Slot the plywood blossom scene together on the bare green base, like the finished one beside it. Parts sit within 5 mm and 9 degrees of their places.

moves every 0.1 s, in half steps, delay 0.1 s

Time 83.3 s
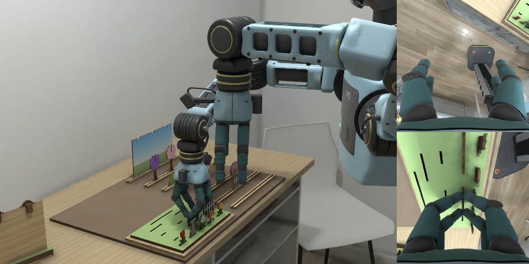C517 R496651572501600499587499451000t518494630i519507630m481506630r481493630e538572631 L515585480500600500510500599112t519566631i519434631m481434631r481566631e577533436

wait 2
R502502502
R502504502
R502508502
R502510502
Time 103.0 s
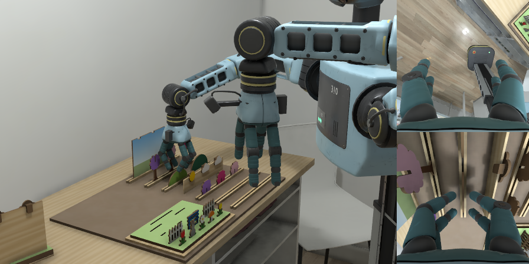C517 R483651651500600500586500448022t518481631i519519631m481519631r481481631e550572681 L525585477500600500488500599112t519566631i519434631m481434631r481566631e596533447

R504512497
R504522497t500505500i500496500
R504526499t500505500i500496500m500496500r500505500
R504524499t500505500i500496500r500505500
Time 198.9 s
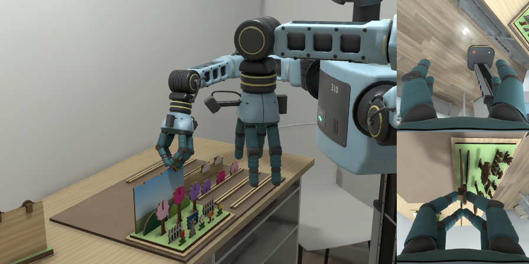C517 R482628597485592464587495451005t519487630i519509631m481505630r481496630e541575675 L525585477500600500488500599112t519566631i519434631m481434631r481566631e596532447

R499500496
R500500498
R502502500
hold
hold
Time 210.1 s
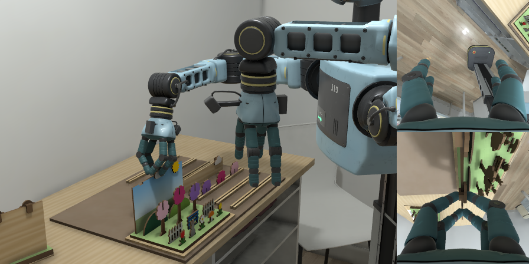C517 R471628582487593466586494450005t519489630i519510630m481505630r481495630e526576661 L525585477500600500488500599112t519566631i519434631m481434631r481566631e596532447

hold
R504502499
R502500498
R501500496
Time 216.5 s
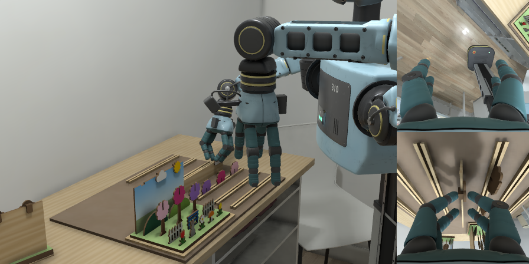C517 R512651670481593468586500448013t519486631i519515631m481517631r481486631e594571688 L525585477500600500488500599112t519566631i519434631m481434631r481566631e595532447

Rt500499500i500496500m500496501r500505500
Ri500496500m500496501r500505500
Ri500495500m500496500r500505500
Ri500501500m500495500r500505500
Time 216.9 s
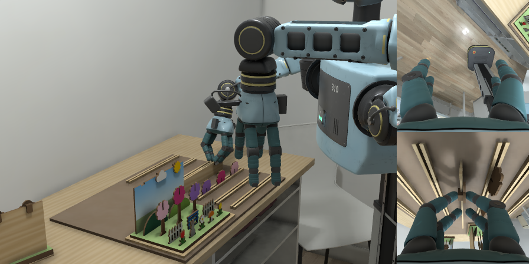C517 R513651670481593468586500448010t519485631i519512631m481512631r481491631e594571688 L525585477500600500488500599112t519566631i519434631m481434631r481566631e596532447

Ri500501500m500495500
R500498500m500495500
R502488500t500501499i500498499m500499499
R502474498t500512495i500482492m500484491r500516491
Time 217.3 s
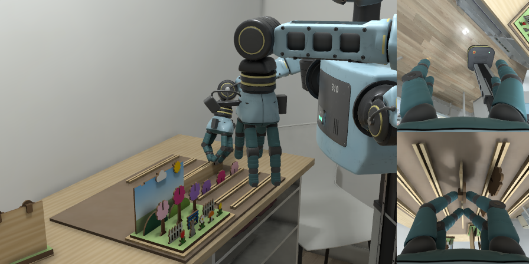C517 R512651670481593468586500448011t519485631i519512631m481508632r481494631e594571688 L525585477500600500488500599112t519566631i519434631m481434631r481566631e595532447

R502448498t500521490i500469482m500471481r500530480
R499424492t500527485i500462473m500463472r500537470e522502497
R492402477m500464472
R483388456t500525486i500463473
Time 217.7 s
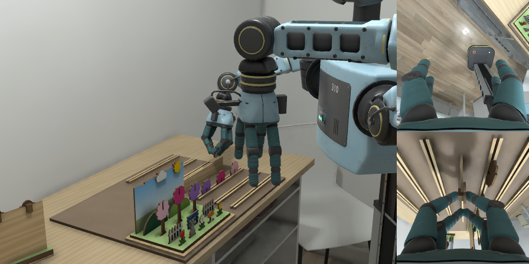C517 R512643669481593468585500448005t519488630i519510631m481506630r481497630e596570687 L525585477500600500488500599112t519566631i519434631m481434631r481566631e595532447

R470394428
R458408403
R451428384498498500500
R445444373
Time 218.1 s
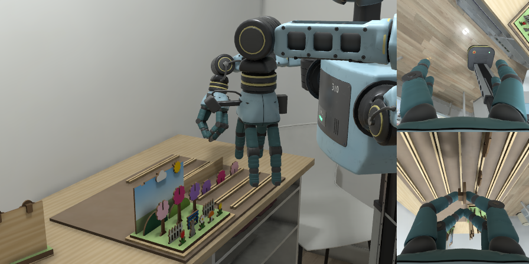C517 R507628659481593469585500448005t519488630i519510630m481506630r481497630e594570688 L525585477500600500488500599112t519566631i519434631m481434631r481566631e595532447

R445458369
R442466365
R444474365
R444478363
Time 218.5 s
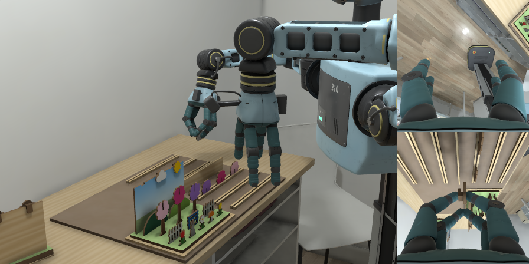C517 R497621639481593468586500449005t519488630i519510630m481506630r481497630e579571689 L525585477500600500488500599112t519566631i519434631m481434631r481566631e595532447

R444482363
R442484363e369506456 Le498500500
R442486363e372502446
R442488363e374498433
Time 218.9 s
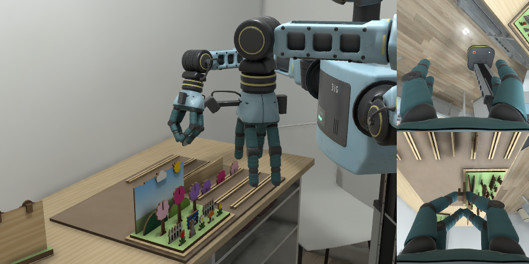C517 R488618617481593468586500449005t519488630i519510630m481506630r481497630e559572685 L525585477500600500488500599112t519566631i519434631m481434631r481566631e596532447

R442490363e381500426
R442494363e385500413
R442496363e391500404
R442500365e402498396
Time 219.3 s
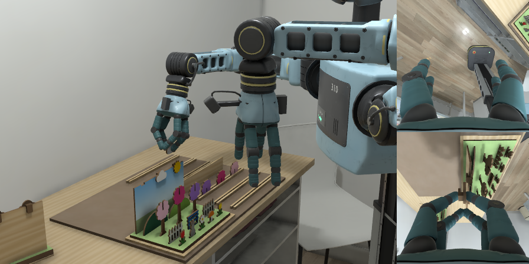C517 R478617596481593468586500449005t519488630i519510630m481506630r481497630e539572674 L525585477500600500488500599112t519566631i519434631m481434631r481566631e596532447

R442504365e411500389
R443508369e423500385
R449518385e439504394
R459526407
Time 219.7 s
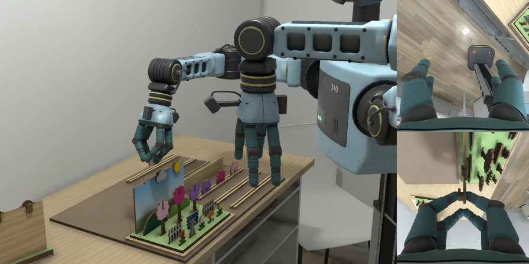C517 R468618575481593468586500449005t519488630i519510630m481506630r481497630e524572657 L525585477500600500488500599112t519566631i519434631m481434631r481566631e596532447

R474532439
R487532470
R494524491
hold
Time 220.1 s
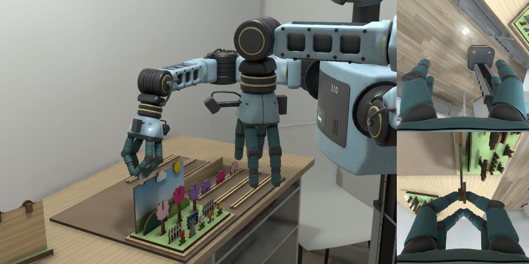C517 R463622565481593468586500449005t519488630i519510630m481506630r481497630e518573646 L525585477500600500488500599112t519566631i519434631m481434631r481566631e596532447

hold
hold
hold
hold
Ri500463472
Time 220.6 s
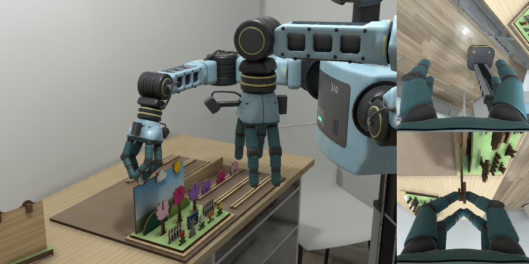C517 R463624565481593468586500449005t519488630i519509630m481506630r481497630e518574645 L525585477500600500488500599112t519566631i519434631m481434631r481566631e596532447

R503500504
R501500506
hold
hold
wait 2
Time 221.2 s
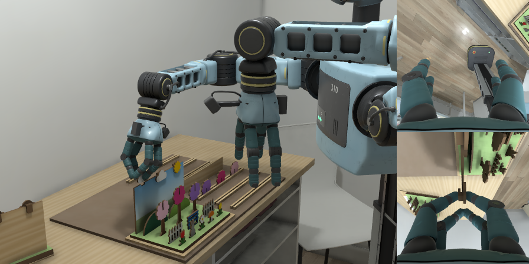C517 R463624565481593468586500449005t519488630i519509630m481506630r481497630e518574646 L525585477500600500488500599112t519566631i519434631m481434631r481566631e596532447

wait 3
R504500499503500495500
R503504495509498491500
R503506493516498485500
R503510491521498482500
R501510494522500484500
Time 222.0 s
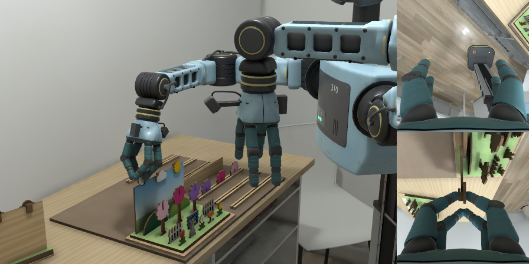C517 R463624565484594471586498449005t519488630i519509630m481506630r481497630e517574643 L525585477500600500488500599112t519566631i519434631m481434631r481566631e596532447

R500508498
R498504502
R497500507500500498500
R495500509494500501500
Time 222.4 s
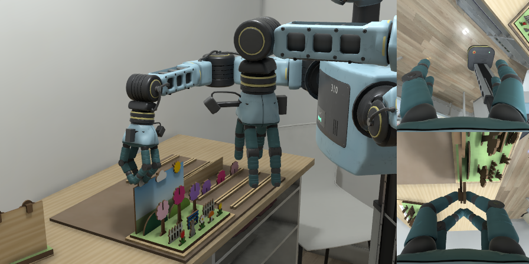C517 R463626564491598480586497449005t519488630i519509630m481506630r481497630e515573636 L525585476500600500488500599112t519566631i519434631m481434631r481566631e596532447

R494500511488500502500
R496502511483500507500
R497504509479500509500
R503506508480500511500
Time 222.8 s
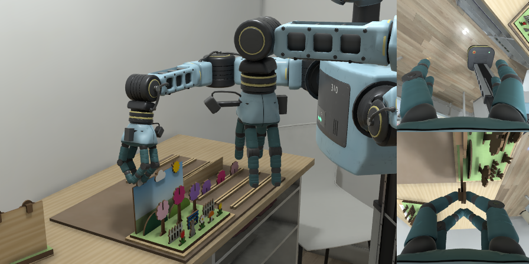C517 R462626565491596475586495449005t519488630i519509630m481506630r481497630e515574638 L525585477500600500488500599112t519566631i519434631m481434631r481566631e596532447

R505508505483500511500
R509508505489500508500
R512508500495500505500
R512506498499500504500
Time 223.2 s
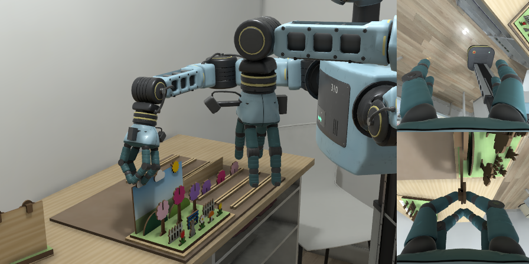C517 R462627566485593467586496450005t519488630i519509630m481506630r481497630e518576645 L525585477500600500488500599112t519566631i519434631m481434631r481566631e596532447

hold
R508502499
R504502499
hold
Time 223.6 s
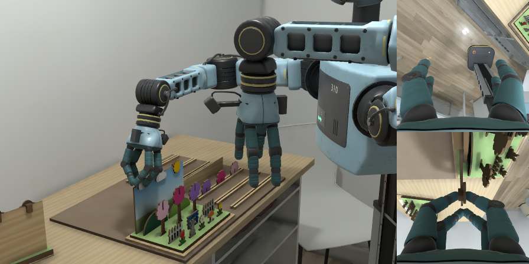C517 R463628565483593466586497450005t519488630i519509630m481506630r481497630e518577646 L525585477500600500488500599112t519566631i519434631m481434631r481566631e596532447

R500500498
hold
R502500500t500524487i500462471
R504502501
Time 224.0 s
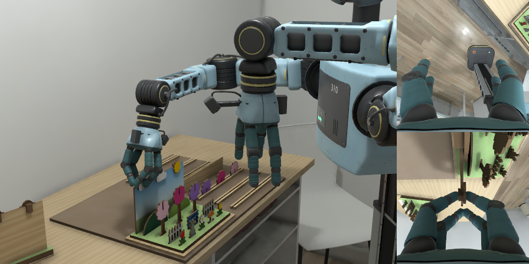C517 R463629565483593466586497450005t519488630i519509630m481506630r481497630e518577645 L525585477500600500488500599112t519566631i519434631m481434631r481566631e596532447

hold
hold
hold
hold
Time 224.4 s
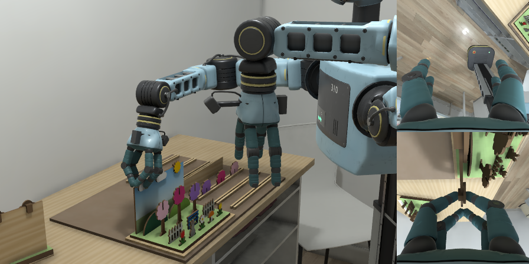C517 R463629565483593466586497450005t519487630i519509630m481506630r481497630e518577645 L525585477500600500488500599112t519566631i519434631m481434631r481566631e596532447

R502500502t500514494i500477487m500478487r500522486
R502502502t500501499i500498499m500498499r500502499
Rt500498500i500502500m500502500r500498500
Rt500496500i500504500m500504500r500496500
Rt500494500i500507500m500509500r500490500
R502498502t500493501i500507500m500509500r500488500
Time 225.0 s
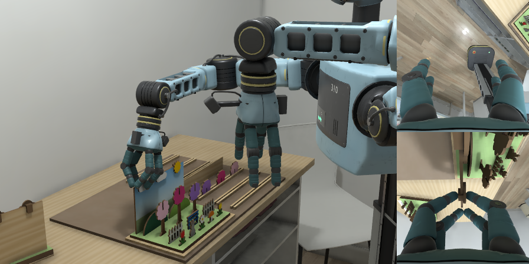C517 R463629565483593466586497450013t519484630i519513631m481510630r481493631e518577645 L525585477500600500488500599112t519566631i519434631m481434631r481566631e596532447

R502488502t500497501i500505500r500490500
R503476504t500501500m500504500r500494500
R505458507t500502500
R511448518
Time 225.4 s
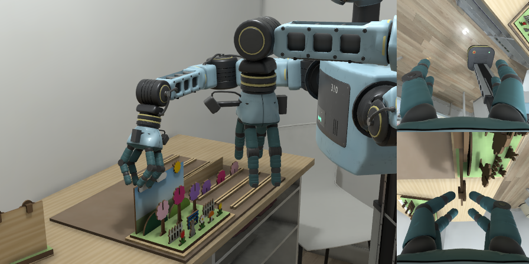C517 R463627565483593466586497450022t519480631i519519631m481518631r481482631e518577645 L525585477500600500488500599112t519566631i519434631m481434631r481566631e596532447

R527448544504500499500
R546458574506500497500
R562472597511500494500
R573486614513500492500
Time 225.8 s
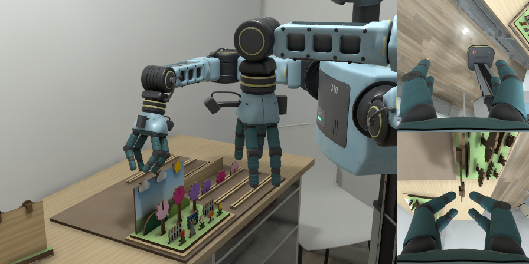C517 R469620574484593468586498449022t519481631i519519631m481519631r481481631e522573654 L525585477500600500488500599112t519566631i519434631m481434631r481566631e596532447

R576498620517500491500
R578506623519500491500
R578512623521500491500
R578516623520500489500
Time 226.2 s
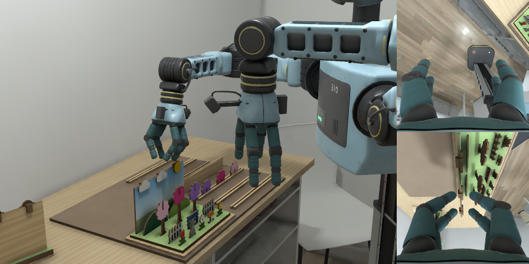C517 R479619590487596475586499449022t519481631i519519631m481519631r481481631e529572664 L525585477500600500488500599112t519566631i519434631m481434631r481566631e596532447

R578522621520500489500
R578528619520500489500
R578538617520500489500
R575550614520500489500
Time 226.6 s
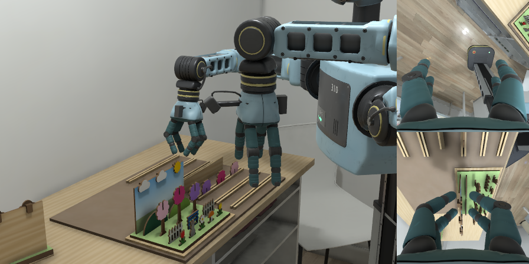C517 R491623609492599486586500449022t519481631i519519631m481519631r481481631e541572676 L525585477500600500488500599112t519566631i519434631m481434631r481566631e596532447

R567568605520500489500
R559586592518500489500
R546602570517500491500
R532608548513500494500
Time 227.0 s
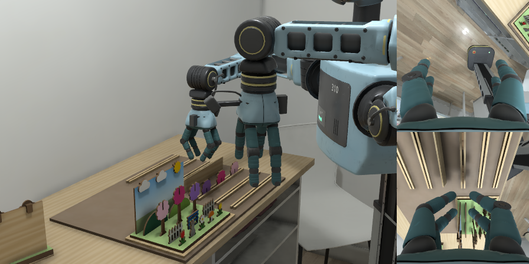C517 R502634625498600495586500449022t519481631i519519631m481519631r481481631e554574683 L525585477500600500488500599112t519566631i519434631m481434631r481566631e596532447

R518594525
R512572512
R507544505502500500500
hold
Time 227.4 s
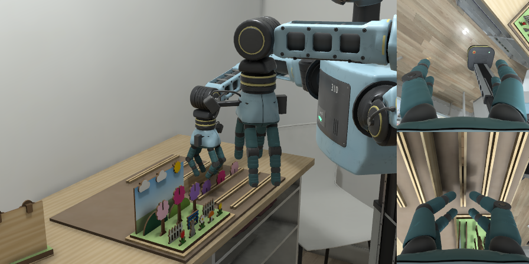C517 R505648629500600500586500449022t519481631i519519631m481519631r481481631e557576684 L525585477500600500488500599112t519566631i519434631m481434631r481566631e596532447

R502506500
hold
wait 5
R502500498
hold
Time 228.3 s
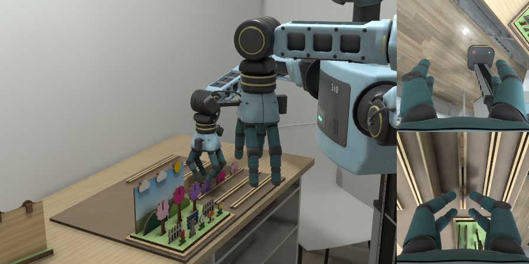C517 R505650629500600500586500449022t519481631i519519631m481519631r481481631e556577684 L525585477500600500488500599112t519566631i519434631m481434631r481566631e596532447

hold
hold
hold
R504514499t500504500i500496500m500496500r500504500e494494499
R504528499e491500495
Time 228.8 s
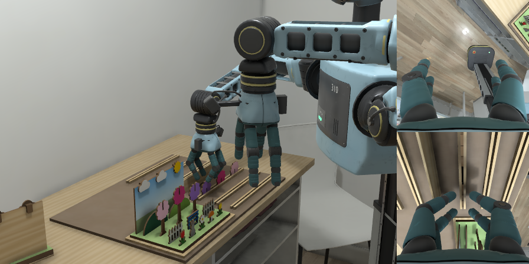C517 R505650629500600500586500449021t519481631i519519631m481519631r481481631e556577684 L525585477500600500488500599112t519566631i519434631m481434631r481566631e596532447

R502538500t500504500i500496500r500504500
R502538500t500504500i500496500m500496500r500504500
R502530500t500504500i500496500m500496500r500504500
R502522500t500504500i500496500m500496500r500504500
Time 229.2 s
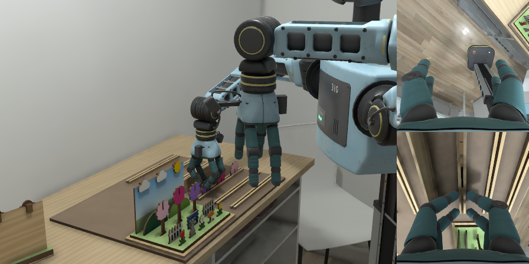C517 R505656629500600500586500449011t519487631i519514631m481514631r481486631e555577683 L525585477500600500488500599112t519566631i519434631m481434631r481566631e596532447

R502514500t500504500i500496500m500496500r500504500
Rt500504500i500496500m500496500r500504500
Rt500504500i500496500m500496500r500504500
Rt500501500i500496500m500496500r500504500
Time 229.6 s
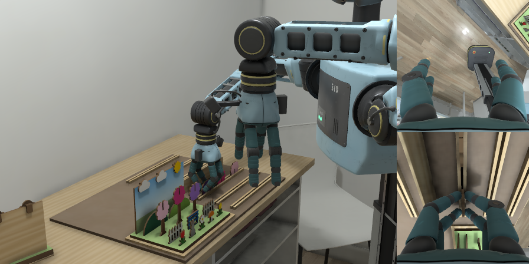C517 R505658629500600500586500449001t519491631i519509631m481509631r481491631e554578683 L525585477500600500488500599112t519566631i519434631m481434631r481566631e596532447

Rt500505498i500493497m500493497r500507497
Rt500515492i500478487m500478487r500522487
Rt500523485i500467476m500467476r500534475
R502496500t500525483i500464472m500465472r500536472
R502486500t500524485i500465473m500465473
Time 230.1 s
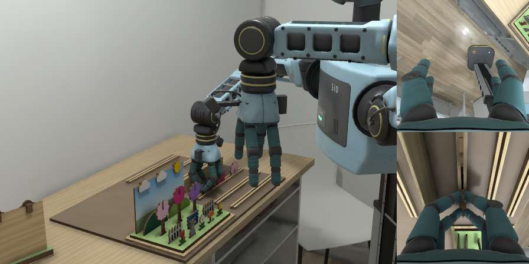C517 R505658629500600500586500449000t519493630i519507630m481507630r481493630e554578683 L525585477500600500488500599112t519566631i519434631m481434631r481566631e596532447

R504474499r500535473
R504454499500496500500
R502440500500492500500
R501432496500478500500
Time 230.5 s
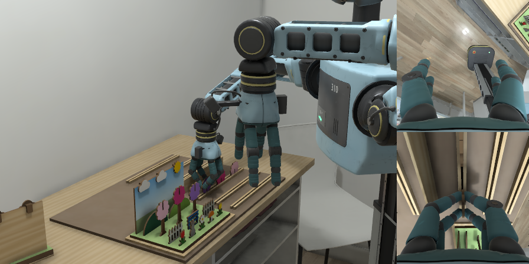C517 R505655629500600500586500449000t519494630i519507630m481507630r481493630e555577683 L525585477500600500488500599112t519566631i519434631m481434631r481566631e596532447

R501434494500466500500
R498438490500456500500
R498442486500452500500
R497446480500450500500
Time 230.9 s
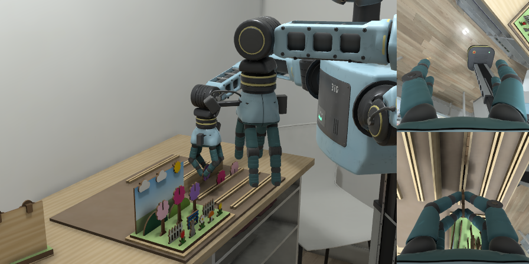C517 R505645628500600500593500462000t519494630i519507630m481507630r481493630e556575684 L525585477500600500488500599112t519566631i519434631m481434631r481566631e596532447

R498452476500450500500
R496456472500450500500
R495462468500450500500
R494466464500450500500
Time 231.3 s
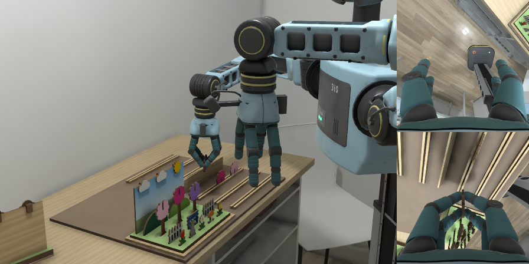C517 R504637625500600500599500488000t519494630i519507630m481507630r481493630e554574683 L525585477500600500488500599112t519566631i519434631m481434631r481566631e596532447

R494472461500450500500
R493476459500450500500e460492478
R493480457500450500500e460492476
R493482457500450500500e460490476
